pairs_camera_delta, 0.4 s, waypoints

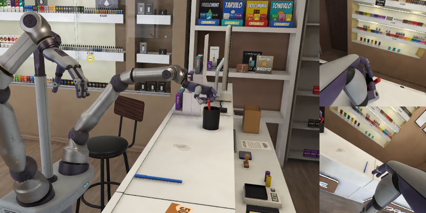R -308 -53 1088, -2 96 26, 92 12 -38, 106, tips 16 -12 136, 28 115 137, 5 116 138, -18 116 134. L 239 -8 1521, 23 85 -48, -95 10 -28, 0, tips 17 -35 113, 24 -63 113, 6 -32 86, -11 -28 76. Camera 516, 2 -96 -26

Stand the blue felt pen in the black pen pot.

R: position x=+0 y=+0 z=+0 | L: position x=-3 y=-6 z=+1 grip=+11 thumb thumb_x=+0 thumb_y=+8 thumb_z=+0 index index_x=+1 index_y=-12 index_z=+1 middle middle_x=+0 middle_y=-3 middle_z=+11 ring ring_x=+0 ring_y=-2 ring_z=+11
